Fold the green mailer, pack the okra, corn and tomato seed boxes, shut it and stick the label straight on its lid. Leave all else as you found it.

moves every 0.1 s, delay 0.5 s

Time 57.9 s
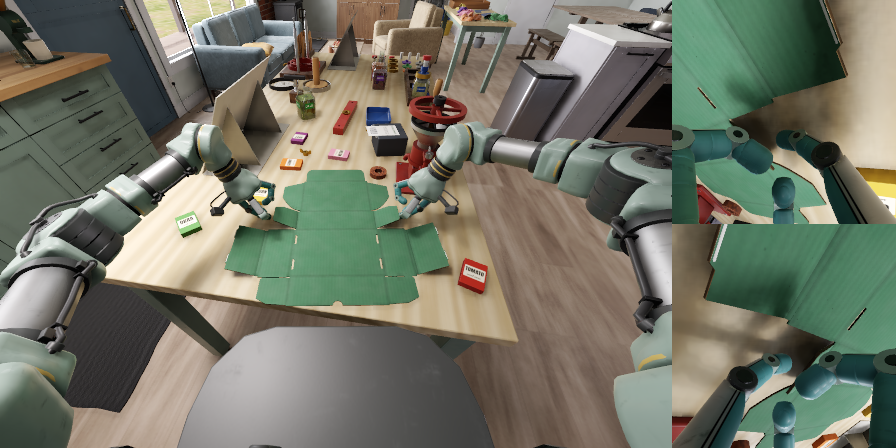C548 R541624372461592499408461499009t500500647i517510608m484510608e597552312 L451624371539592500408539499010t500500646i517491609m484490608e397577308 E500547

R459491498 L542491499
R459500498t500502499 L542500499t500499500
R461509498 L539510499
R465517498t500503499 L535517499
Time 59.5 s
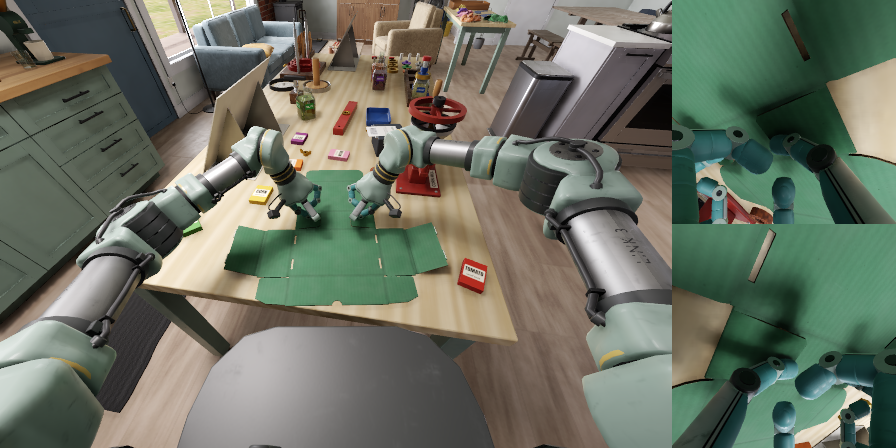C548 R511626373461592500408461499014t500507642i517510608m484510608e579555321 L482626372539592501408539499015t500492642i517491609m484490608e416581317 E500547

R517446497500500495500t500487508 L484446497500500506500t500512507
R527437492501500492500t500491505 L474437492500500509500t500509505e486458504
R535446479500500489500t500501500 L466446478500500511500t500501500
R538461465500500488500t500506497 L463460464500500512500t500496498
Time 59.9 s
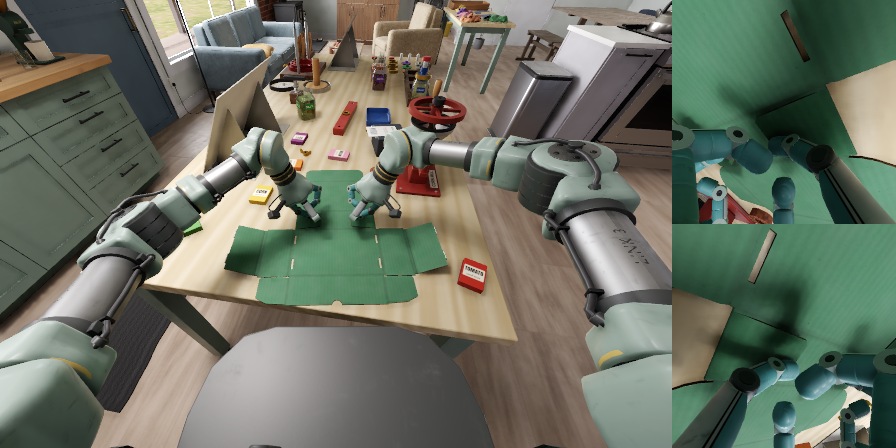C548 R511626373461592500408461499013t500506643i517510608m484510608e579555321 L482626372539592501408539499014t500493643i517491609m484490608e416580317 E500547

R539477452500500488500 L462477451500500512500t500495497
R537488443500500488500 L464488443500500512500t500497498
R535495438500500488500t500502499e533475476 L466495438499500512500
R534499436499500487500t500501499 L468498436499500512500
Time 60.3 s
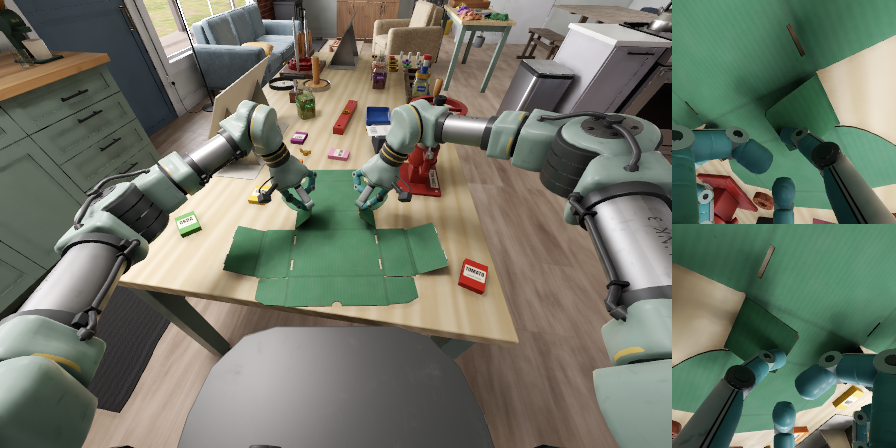C548 R517610370467594500406467499014t500493651i517510608m484510608e584542317 L475610370532595501405532499013t500506650i517491609m484490608e411569317 E500547

R532504435499500487500 L469504435499500512500
R529509435499500488500 L471510435499500512500
R526516436499499488500 L474517435499500512500
R523522438500499489500 L478523437499500511500
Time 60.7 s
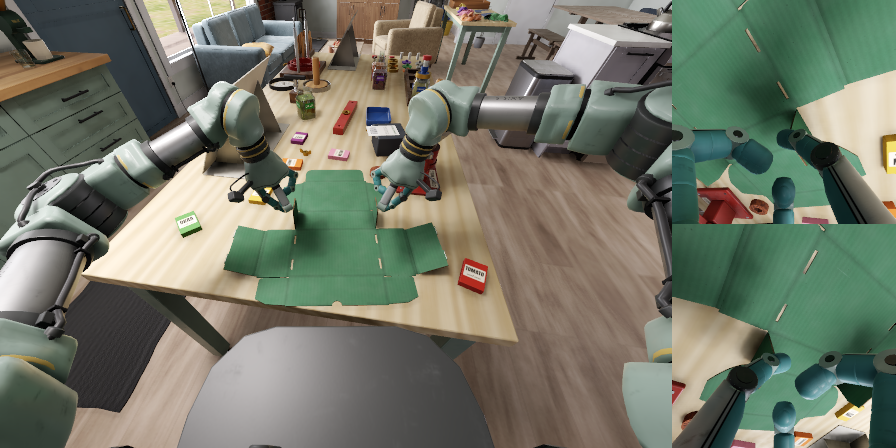C548 R530604355479598501402479499010t500499647i517510608m484510608e595532310 L464604354520598501402520499010t500500647i517491609m484490608e398564312 E500547

R520528445500500492500 L481528445499500508500
R516531454 L485532454
R511532469499500498500 L490531469
R505529483e502516504 L495529483
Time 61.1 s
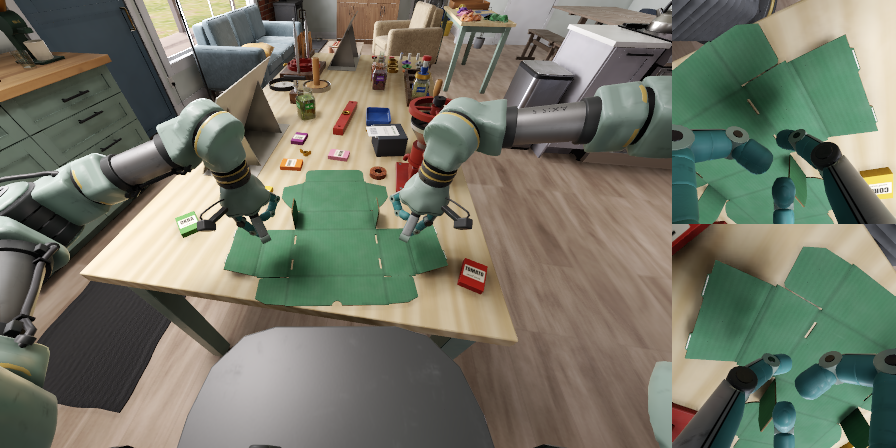C548 R539607335493600500400493499009t500500646i517510608m484510608e604527303 L454607334507600501400507499010t500500647i517491609m484490608e388564305 E500547

R502520493 L498520493
hold
hold
hold
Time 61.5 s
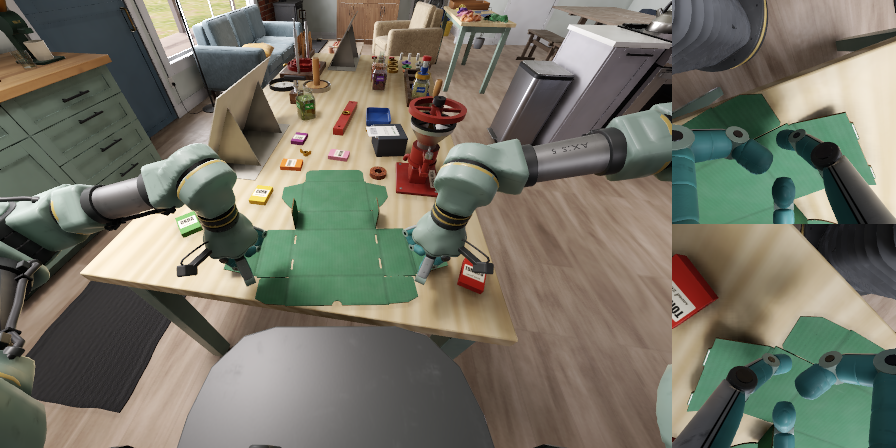C548 R545616320499600501400499499009t500500646i517510608m484510608e608530301 L449616319500600500400500499010t500500647i517491609m484490608e382569300 E500547

hold
R502511499e502514502 L502510498
R503521500e505525503 L504520498
R500521500 L507521498
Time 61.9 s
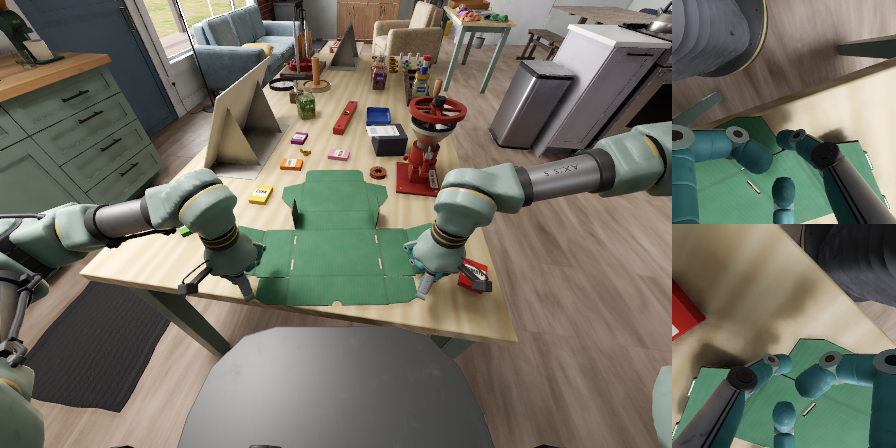C548 R546621318500600500400500499009t500500646i517510608m484510608e608533302 L448622317500600500400500499010t500500647i517491609m484490608e381572298 E500547

R496513500 L509513499
R491504499501500503500 L510504499501500497500
R490500499501500507500 L510501499501500493500
R493500498500500515500 L507501499500501485500
R497500499499500523500 L503501499500501478500
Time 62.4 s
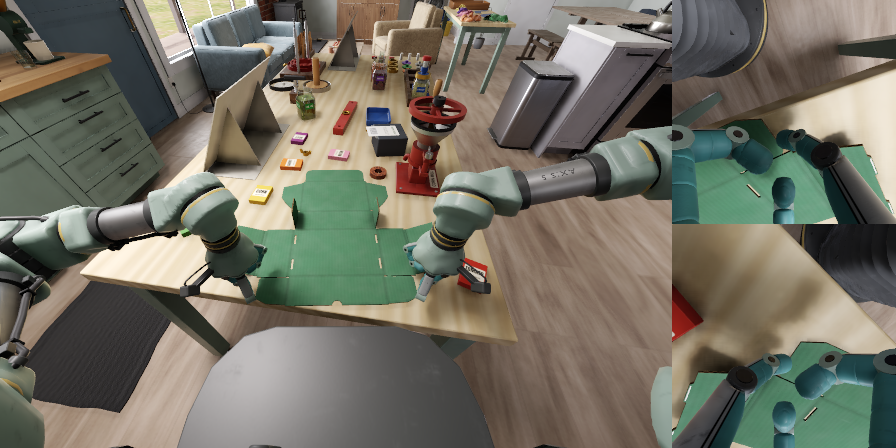C548 R546625319500600500400500499009t500500646i517510608m484510608e609538303 L449625317500600500400500499010t500500647i517491609m484490608e382575298 E500547

R500499499499500527500t500501500 L500500499500501474500
R501498499500500527500t500503499 L499498499500500473500t500497499
R500494499501500522500t500504499 L500494499500500478500t500496499
R498488499501500515500t500506498 L502489499500500484500t500495498
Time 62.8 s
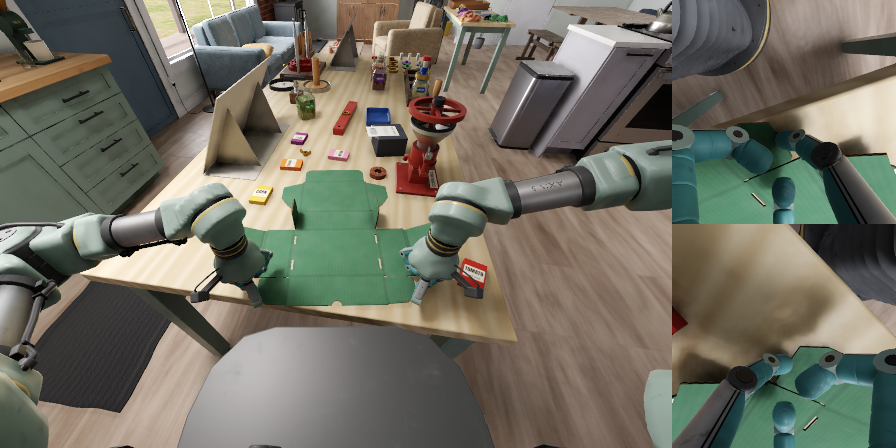C548 R544627319496600500400496499010t500500647i517510608m484510608e610541302 L452627317504600500400504499010t500501647i517491609m484490608e382577297 E500547

R496482499500500509500t500507497 L504483499t500493497
R493477499t500509496 L507478499t500491496
R486473499 L513473499t500490495
R479470499t500511495e491484511 L521470499t500489495
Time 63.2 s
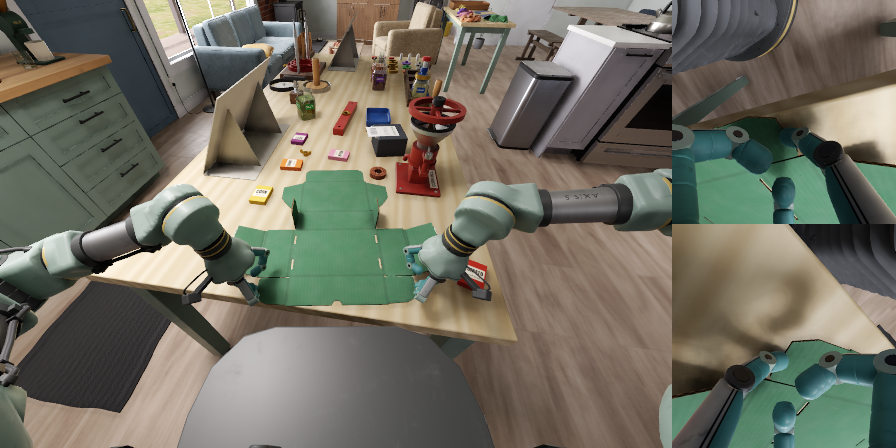C548 R544626319471596499404471499012t500496649i517510608m484510608e623549290 L452626317529596500404529499012t500504648i517491609m484490608e373583284 E500547

R471472498t500512494e483483519 L529472499t500488494
R464477498t500514493 L536478499
R457487498t500516492 L543488499t500485493
R454499498500499502500t500515491 L546499500t500487493
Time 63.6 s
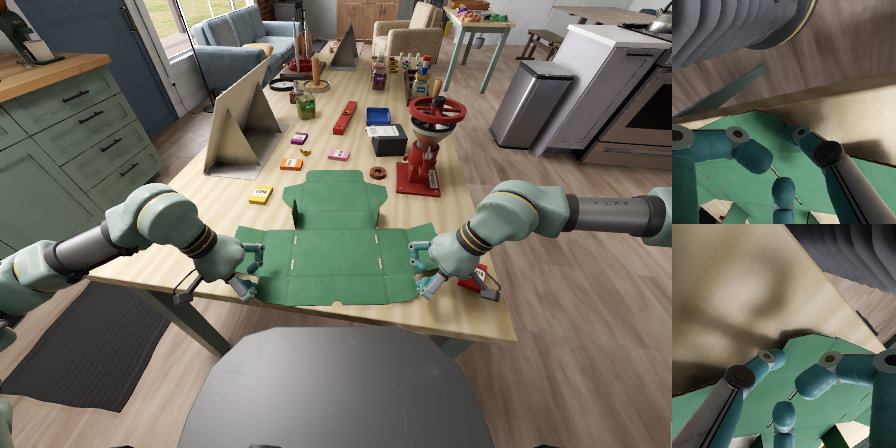C548 R543622319462592499408462500014t500493650i517510608m484510608e625548287 L453622317538593500407538499014t500507650i517491609m484490608e372582283 E500547

R456506498t500505497 L544506499t500496498
R459510498t500499500 L541511499t500502502
R462516497 L538517498t500505503
R466521498t500496503 L533522498t500507504
